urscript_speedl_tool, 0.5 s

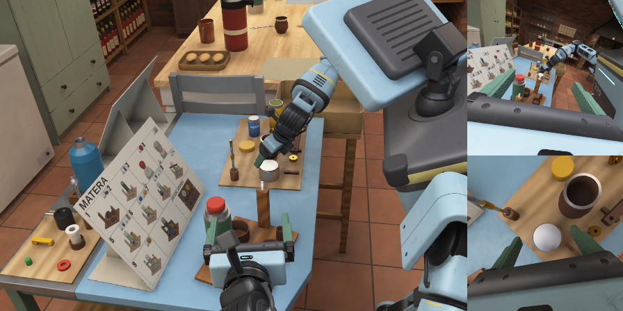R 51 819 1169, -35 87 36, 71 -1 70, 94. L -13 525 553, 5 7 100, 100 -5 -4, 110. Base. Camera 909, -4 57 82, 100 8 0

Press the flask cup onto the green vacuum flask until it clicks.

speedl(in_tool([-0.018, 0.001, 0.034, 0.00, 0.02, 0.00]), a=5) # right
rq_move(37) # right
speedl(in_tool([0.000, 0.000, 0.000, 0.00, 0.00, 0.00]), a=5) # left
rq_move(0) # left
set_base([0.000, 0.000, 0.000])
